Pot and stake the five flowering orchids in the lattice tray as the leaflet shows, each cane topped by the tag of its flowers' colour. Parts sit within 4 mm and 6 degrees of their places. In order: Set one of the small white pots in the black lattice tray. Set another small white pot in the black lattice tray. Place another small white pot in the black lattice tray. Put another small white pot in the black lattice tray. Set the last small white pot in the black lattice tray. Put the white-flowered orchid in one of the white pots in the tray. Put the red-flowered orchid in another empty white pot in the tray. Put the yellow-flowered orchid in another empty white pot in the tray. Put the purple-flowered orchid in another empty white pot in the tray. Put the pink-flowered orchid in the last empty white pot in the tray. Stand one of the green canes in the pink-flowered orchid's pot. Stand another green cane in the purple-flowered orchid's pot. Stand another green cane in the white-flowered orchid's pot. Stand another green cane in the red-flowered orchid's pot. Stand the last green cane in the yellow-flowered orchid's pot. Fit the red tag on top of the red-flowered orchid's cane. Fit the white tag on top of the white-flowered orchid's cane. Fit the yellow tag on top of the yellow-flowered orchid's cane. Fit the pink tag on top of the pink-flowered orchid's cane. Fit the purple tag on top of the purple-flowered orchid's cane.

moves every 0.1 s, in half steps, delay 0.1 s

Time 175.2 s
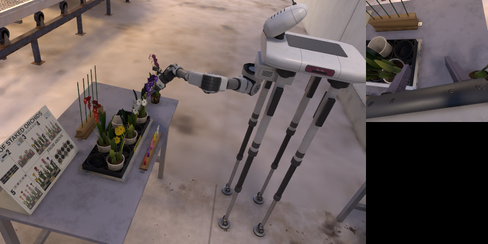C537 R477736629428570502504501600076e563667553

R541514559503558507500
R546514563503558505500
R548514563503558505500e513498488
R553514562503556505500e509486496
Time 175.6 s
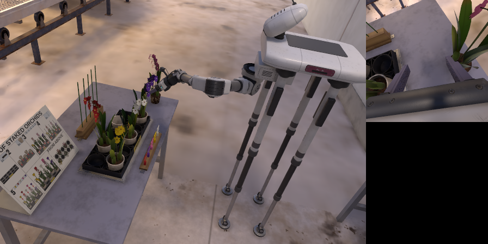C537 R486739642433566533545502589080e567669548

R550512555504552503500e503482507
R543510548504544503500e500474512
R528508532502530500500e497474514
R513504515500514500500e496488511
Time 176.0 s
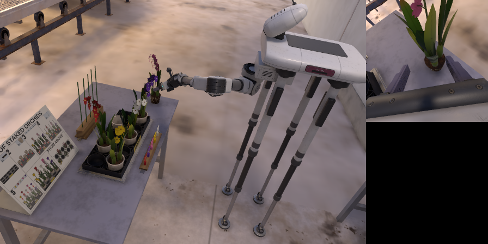C537 R495742653447564555573502568080e567665550

Re499494504
hold
hold
R484520517
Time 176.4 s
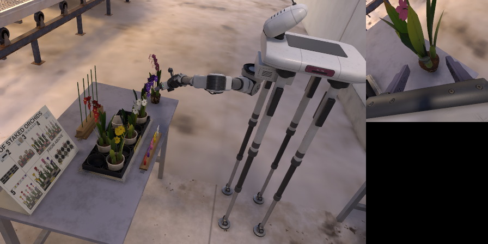C537 R496742654448564557575502566080e567664551

R468542534
R460554545
R458552544
R466544538e462542537
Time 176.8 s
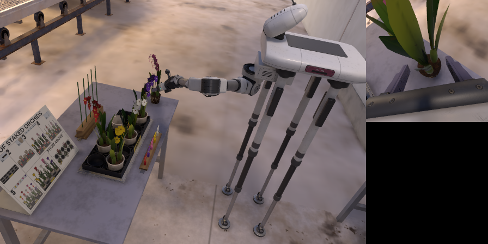C537 R489750661449564557575502566080e557676557

R476532528500500500460e474528529
R487516516500500500460e487520514
R493508507500500500460e495510505
Re497504504
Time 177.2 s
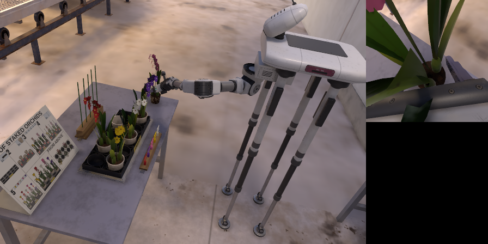C537 R485756666449564557575502566080e554680561

R500500500500500500460
R500500498500500500460
R500500500502500500490
R500500500500500500490
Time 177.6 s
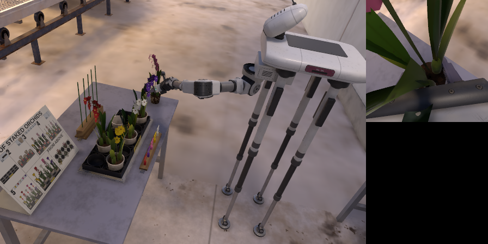C537 R485756666449564557575502566057e554680561

R500500500500500500490
hold
hold
hold
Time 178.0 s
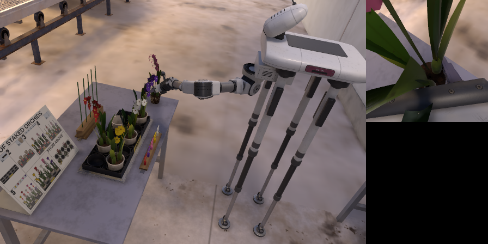C537 R485756666449564557575502566057e554681561

hold
hold
R500472500500498500500e504470503
R497444495500494500500e510446502
R488426487500482500500e513450499
